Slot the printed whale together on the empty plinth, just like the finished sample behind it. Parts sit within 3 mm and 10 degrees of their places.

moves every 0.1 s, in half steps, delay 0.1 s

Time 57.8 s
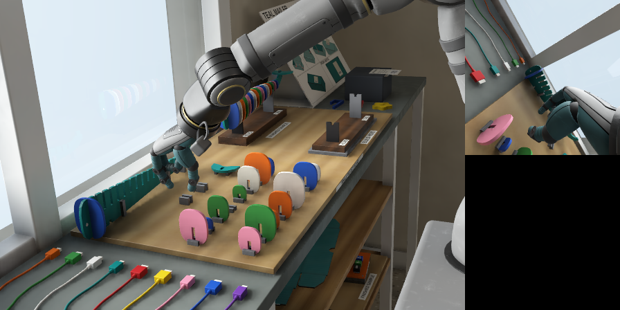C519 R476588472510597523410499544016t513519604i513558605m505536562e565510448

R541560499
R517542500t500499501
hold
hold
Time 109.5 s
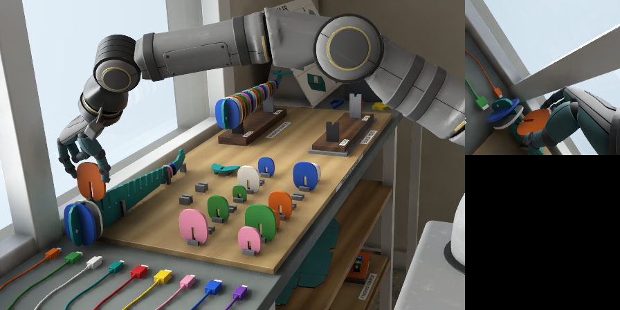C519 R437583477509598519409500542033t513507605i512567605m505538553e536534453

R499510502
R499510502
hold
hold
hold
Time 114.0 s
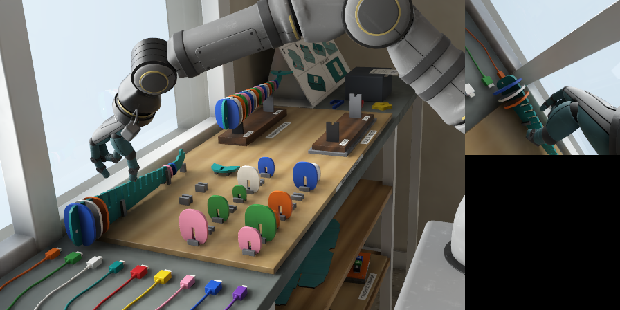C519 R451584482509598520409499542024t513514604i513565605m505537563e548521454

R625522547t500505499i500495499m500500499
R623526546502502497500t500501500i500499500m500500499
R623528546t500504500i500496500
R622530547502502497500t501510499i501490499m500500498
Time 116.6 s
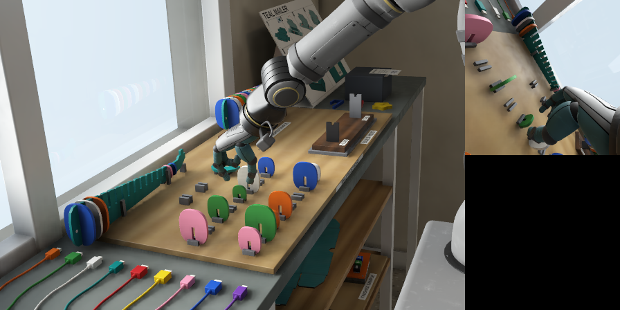C519 R497597500511597523410500543020t513517604i513562605m505537563e574507450

R500534500
R500534500
R499524502
hold
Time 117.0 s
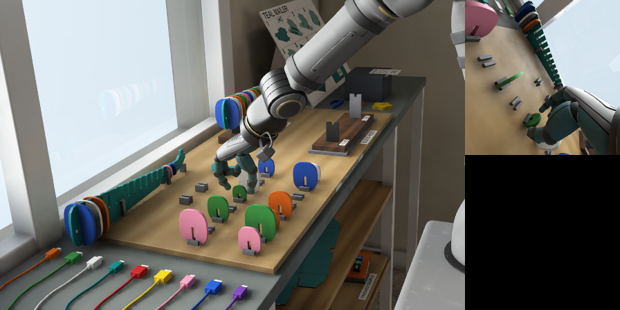C519 R497602500511597523410500544020t513517604i513562605m505537563e572508451

hold
Rt500503500i500498500
Rt500505500i500496500
hold
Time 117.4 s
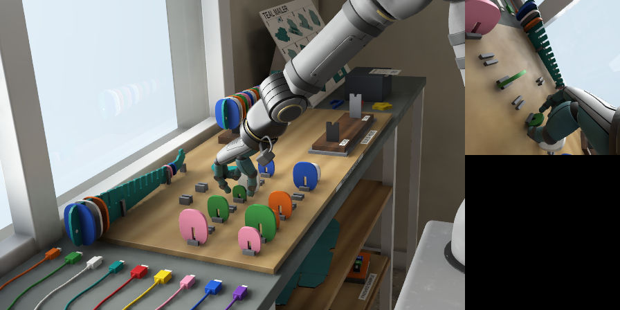C519 R497603500511597523410500544018t513518604i513561605m505537563e571509451

Rt500504500i500496500
Rt500503500i500496500
Rt500499500i499500500
Rt500504499i500495499m500500499
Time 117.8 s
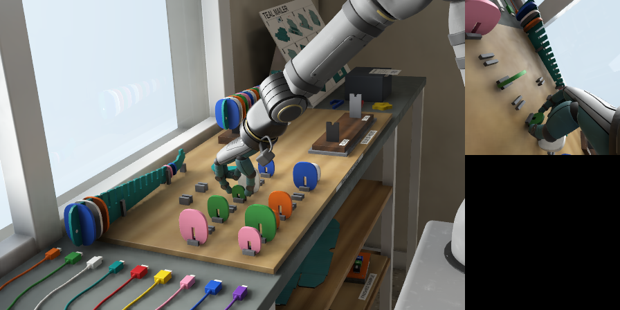C519 R496603500511597523410500544013t513522604i513558605m505537563e571508451

Rt501510498i502490498m500500497
Rt501513497i502487497
Rm500500497
Rt501514496i502487496m500500497
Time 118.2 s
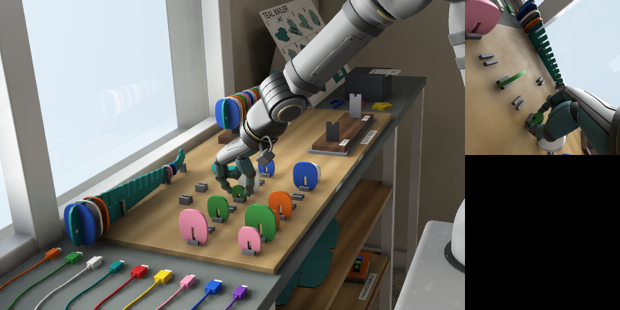C519 R496603500511597523410500544011t513523604i513556605m505537560e571508451

Ri502487496
Rm500500497
hold
hold
R499482502500502500500m500500498
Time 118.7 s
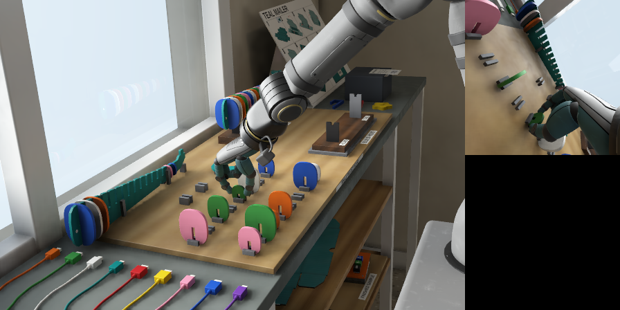C519 R496603500511597523410500544011t513523604i514556605m505537556e571508451

R494464505
R473448519499500502500
R449446537m500501498
R425446553497498500500
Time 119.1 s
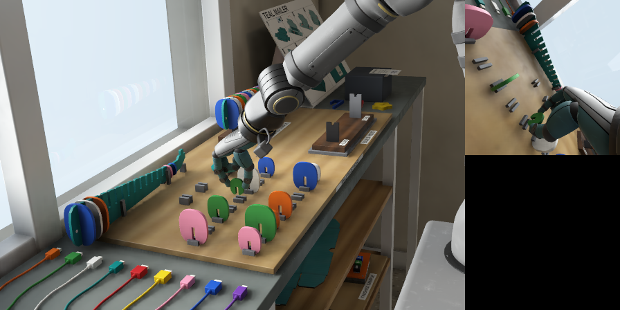C519 R495598500511597523411500545011t513523604i514556605m505537554e572508451

R409450561e455528556
R402450566496498502500e447536563
R400450570e443544565
R400452570495498504500
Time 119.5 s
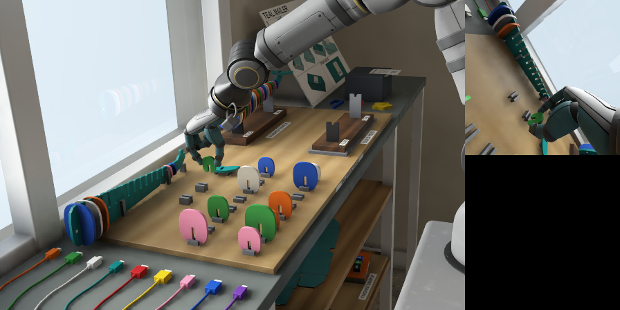C519 R482590509511597522410501544011t513523604i514556605m505538553e566512458

R401460568
R411488561
R426516552
R452536534500500503500
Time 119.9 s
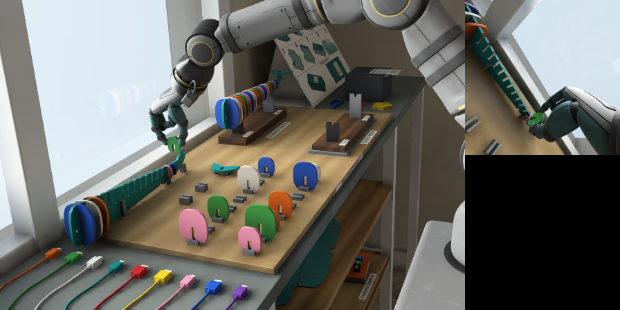C519 R466584520511598519410501543011t513523604i514556605m505538553e555521468

R476542519
R491532508
hold
hold
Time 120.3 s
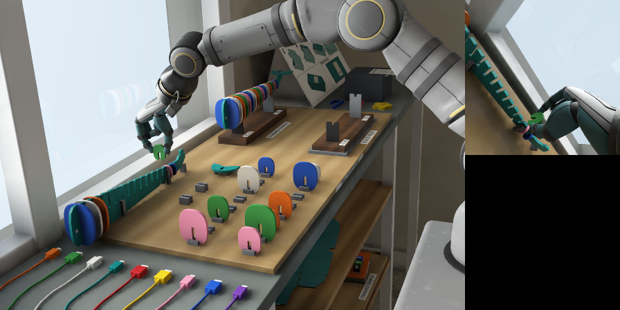C519 R460590524510598519410501543011t513523604i514556605m505538553e549528472

R500502500
hold
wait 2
R503506500
R503512500500502500500
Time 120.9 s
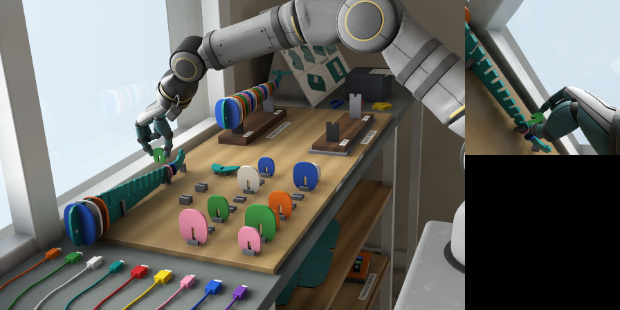C519 R459591524509598520410500543011t513523604i514556605m505538553e549528472

R503518500
R501518498
R500518500500502500500
R500516500t502514496
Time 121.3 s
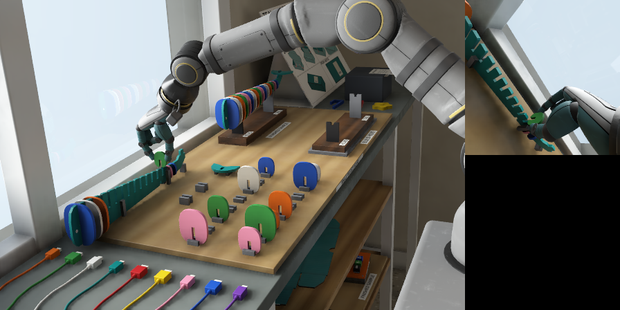C519 R460593524510598520410500544011t513523604i514556605m505538553e549529472

R500512500
hold
R500506500
R500506500
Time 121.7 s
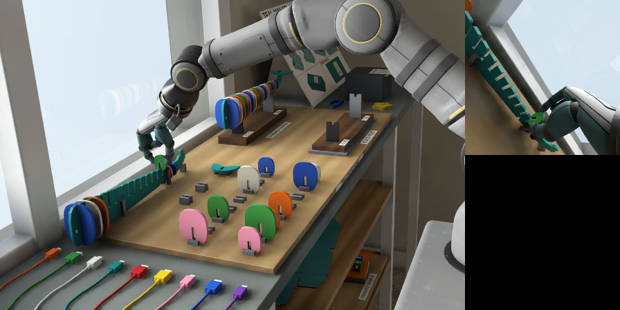C519 R460595523510598520410500545011t513523604i513556605m505538553e548529472

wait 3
R500502500
R500500500t502510498i501490498
Rt501503499i500497499
R500500500t500499500i500501500
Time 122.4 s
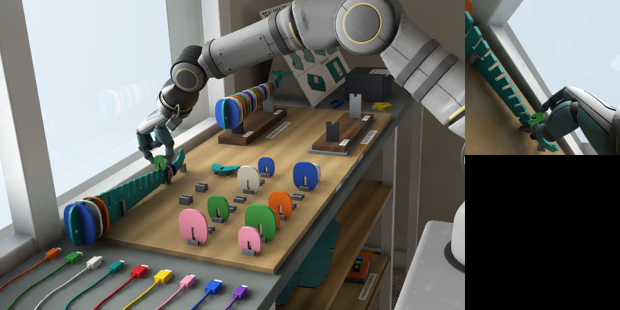C519 R460594523510598520410500545012t513523604i513557605m505538553e548529472

Rt500499500i500501500
Rt500498500i500502500
Rt500498500i500502500
Rt500498500
Rt500498500m500499502
Rt500498500m500500505
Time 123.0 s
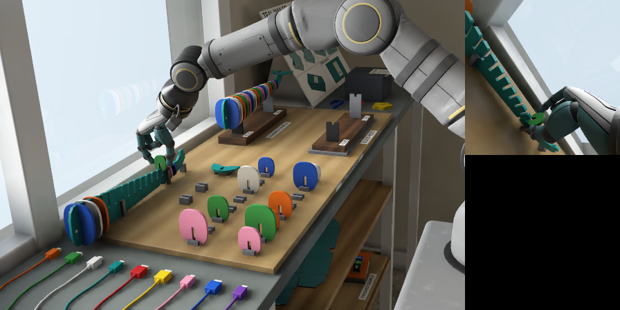C519 R460595523510598520410500545016t513520604i513560605m505538553e548529472

R502508501i500501500m500500505
R500516500m500500505
R500516500t500499500m500500504
R500510500m500499504
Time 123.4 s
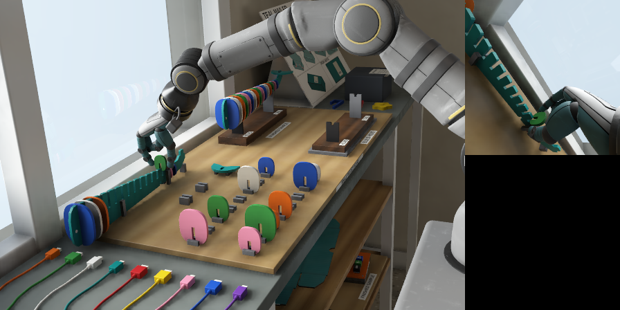C519 R460596523510598520410500545018t513518604i513561605m505537559e548529472

R502508501
R502512501
R502518501
R502524501
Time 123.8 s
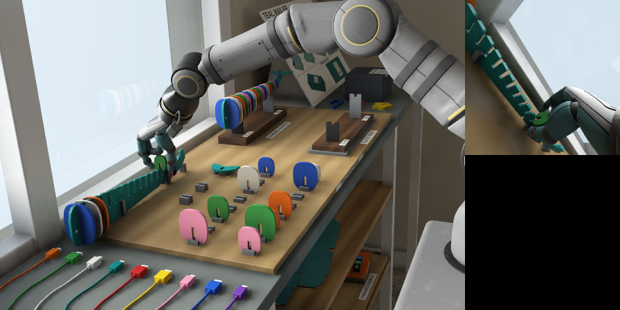C519 R460598523510598520410500545018t512518604i513561605m506536561e547530472

R503526500m500501502
R501528498
R501534498m499501503
R501538498m499501504
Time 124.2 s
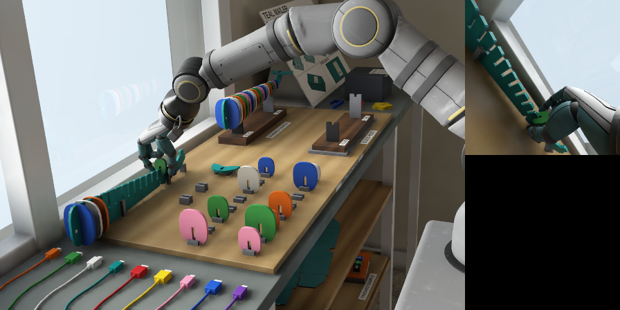C519 R460600523509598520410499545018t512518604i513561605m506537559e547530472

Rm499500505
R501526498m500500506
Rm500500507
Rm500500507
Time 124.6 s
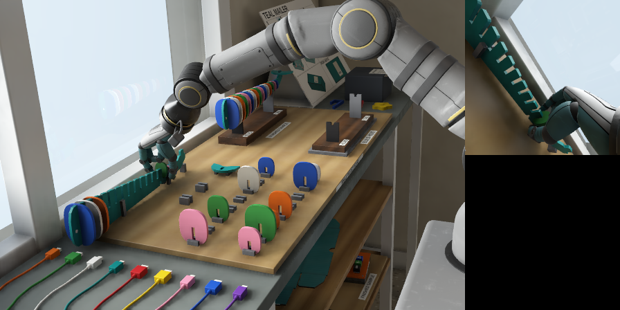C519 R460602523509598520410499545018t512518604i513561605m505537560e546531472

hold
hold
Rm500501505
R501518498
R501526498
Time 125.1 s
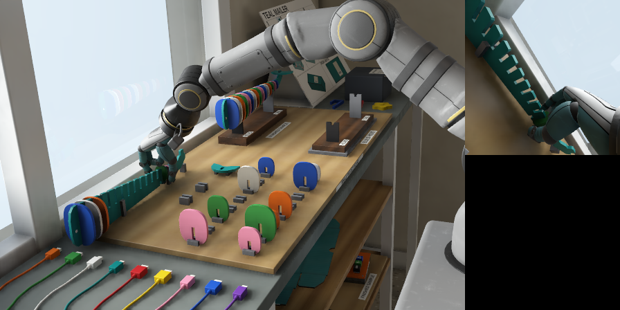C519 R460603523509598520410499545018t512518604i513561605m505536562e546531472

R500532497
Rm500501504
hold
R501524498
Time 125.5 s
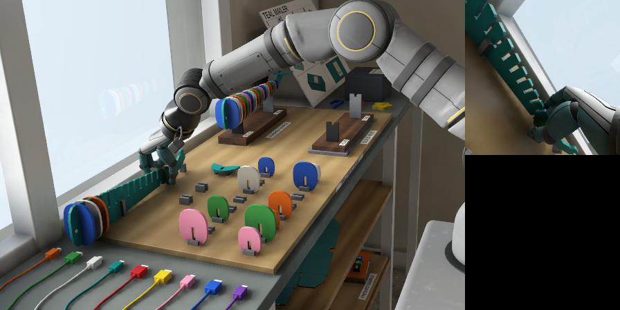C519 R460604523509598520410499545018t512518604i513561605m505536561e546531472

Rm500501506
hold
hold
Rm500501507
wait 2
R501502498m500500508
R501478498
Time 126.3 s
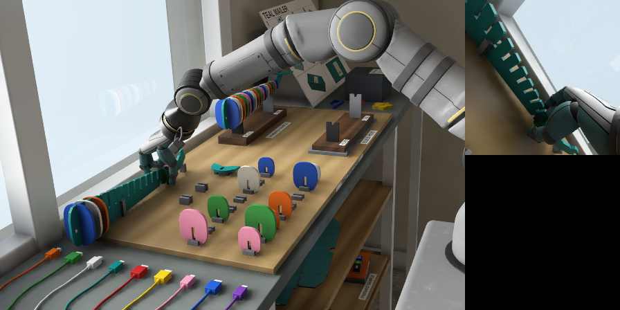C519 R460604523509598520410499544018t512518604i513561605m506536561e546531472

R498440499
R502406501t500496500i499503500m499501505
R518390509496500502500t500491500i499509500m499500498
R544402518492500504500t500486500i500514500m500500495
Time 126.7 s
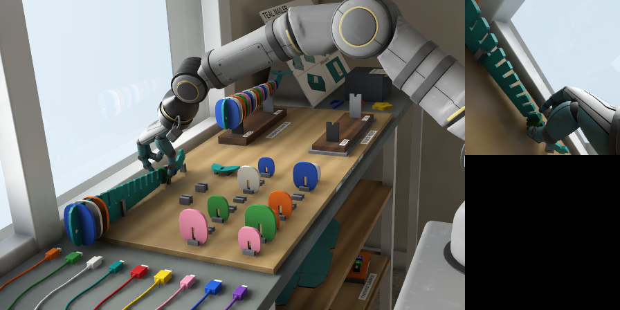C519 R460597523510598520411500545019t512517604i513562605m505536568e547529471

R576436535485500506500t500487500i500513500m500501495
R602470547480498510500m500500497
R613504553479498512500
R610528550479498512500m500500499
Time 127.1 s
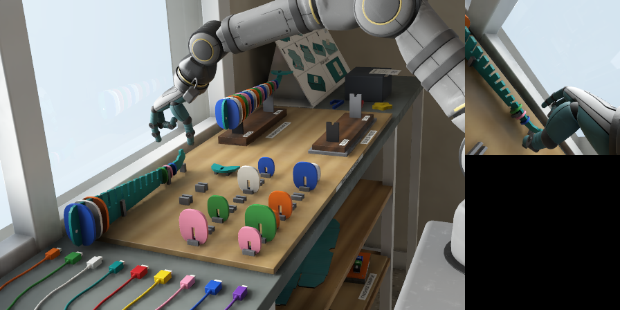C519 R469585527507599513410500544041t512503604i512576605m505537563e557523473

R595556544481500508500
R576578535484500508500
R552578524
R532568514
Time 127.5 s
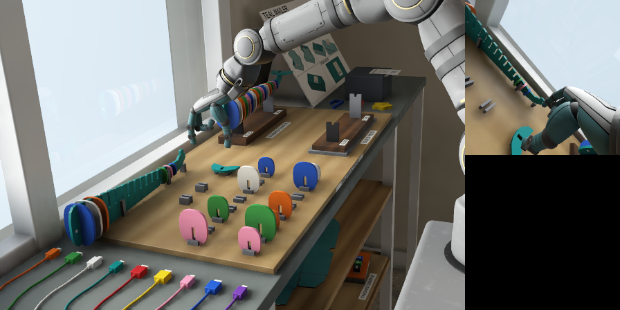C519 R485592534501600502410500544043t512501604i512577605m505537562e569521479

R515542506497500500500
hold
R502508501
hold
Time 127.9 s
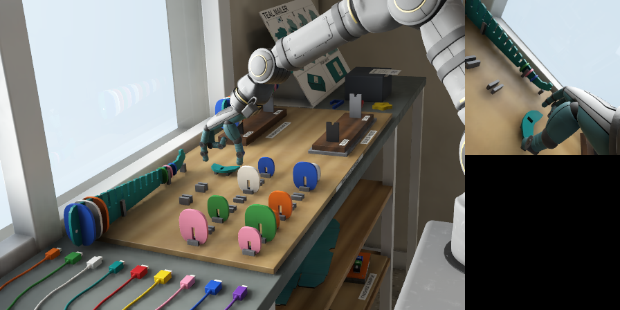C519 R489601536500600500410500544043t512501604i512577605m505537562e571523483

hold
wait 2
R500514500
R501526498t500504500i500497500
R501526498t500506500i500495500
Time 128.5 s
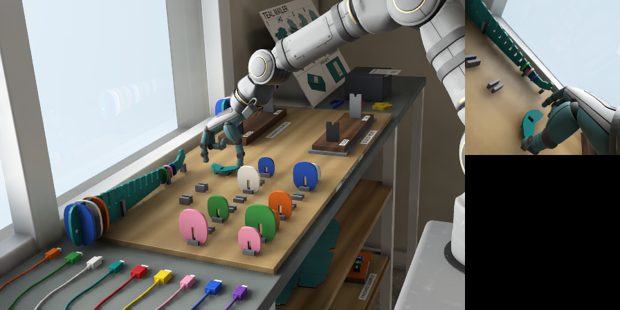C519 R489601536500600500410500544043t512501604i512577605m505537562e570523483

R500516500
Rt500505500i500495500
Rt500504500i500495500
Rt500500501i500499500
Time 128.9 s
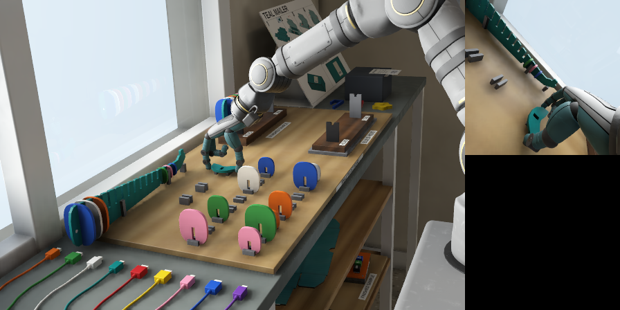C519 R489605536500600500410500544035t512507604i512572605m505537562e570524484

Rt501505500i501495500m500500499
Rt501511500i501490500m500500497
Rt501514499i501486499
Rm500500497
Rt501514499i501486499m500500497
hold
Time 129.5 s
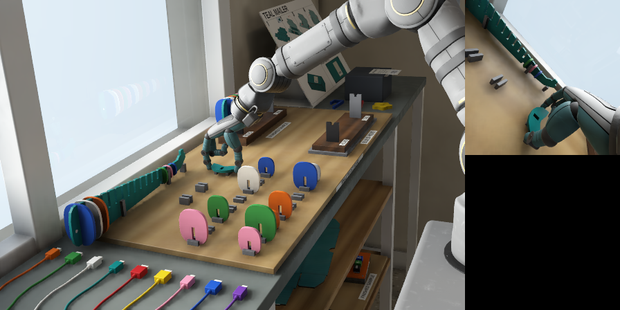C519 R489605536500600500410500544033t513508605i513570605m505537559e570524484

Rm500500497
Rt500515498
hold
R500490500m500500498
R500474500
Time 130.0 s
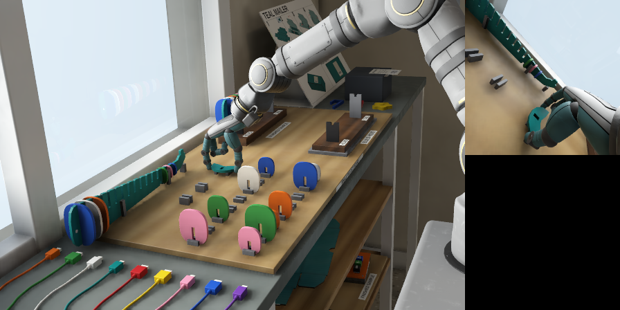C519 R489605536500600500410500544032t513509604i513570606m505537556e570524484

R493452502502500501500
R482432507502500507500t501514499m500501498
R470414510504500511500
R461402515504500515500e505494496
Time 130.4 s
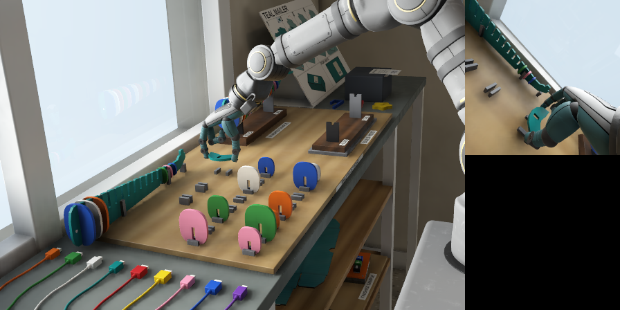C519 R488597536498600500410498544033t512509604i513570606m505538553e571523482

R443412519506500519500e495506506
R423438529507500528500
R417478530507500530500
R429518524506500525500
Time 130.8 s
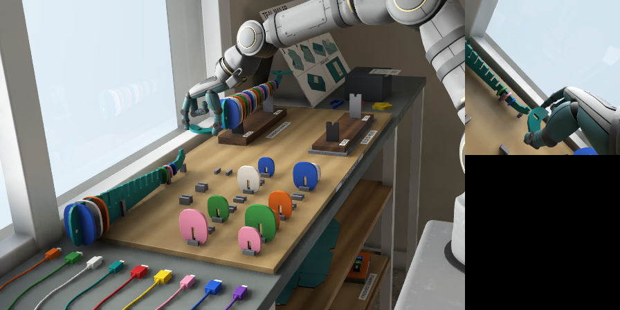C519 R478584540487599503411486544033t512509605i513570606m505538553e570523483

R452542517504500518500
R476550509
R490540503
R497526500
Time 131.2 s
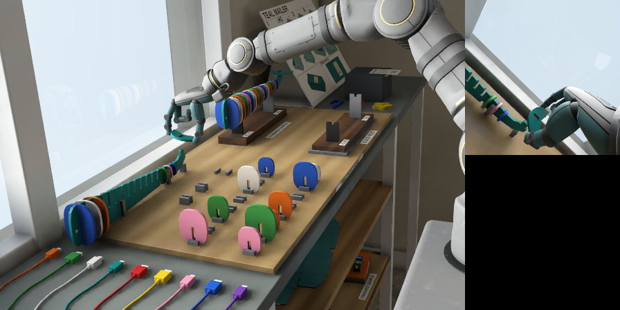C519 R470590542477597505413477543033t512509605i513570606m505538553e566529488

R500512500502500501500
hold
hold
hold
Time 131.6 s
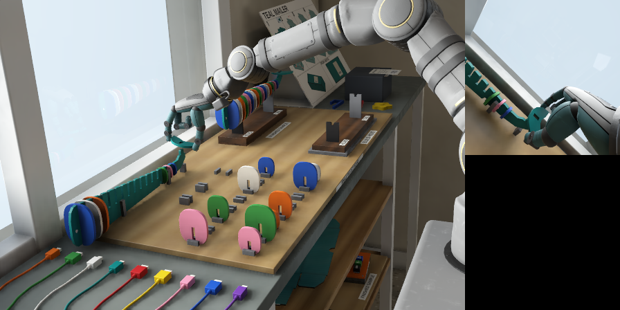C519 R469592542476597506413476543033t512509605i513570606m505538553e566531489

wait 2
R501508498500502500500
R502514497
R501516498
R498514499
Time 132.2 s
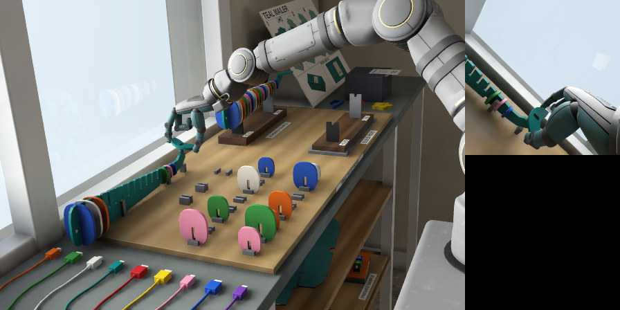C519 R470593542476597506413476544033t512509605i513570606m505538553e566530489

hold
R496504502500500497500
R496502502496500492500
R496504502494500485500
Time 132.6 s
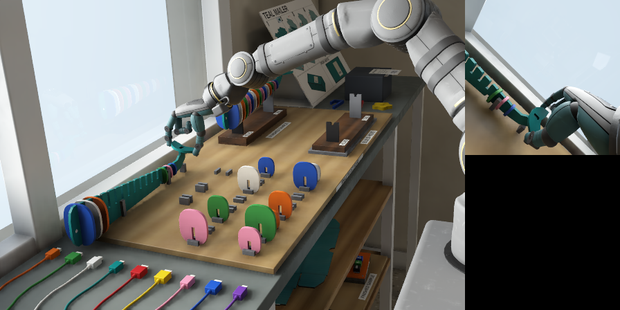C519 R469595542477597506413477544033t513509605i513570606m505538553e566531489

R496504502490500480500
R496504502488500476500
R496504502488498476500
R496504502488498479500
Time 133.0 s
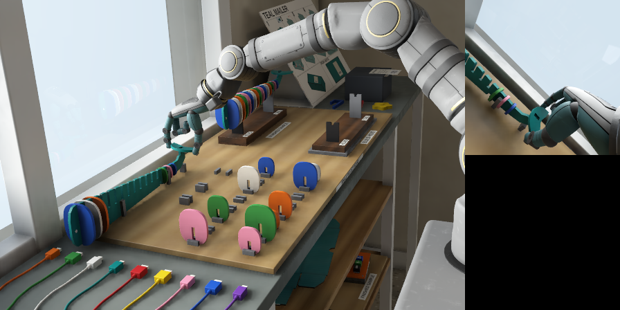C519 R469595542488599501411489545033t513509605i513570606m505538553e561533488

R497504500492500484500
hold
R500504500498500493500
hold
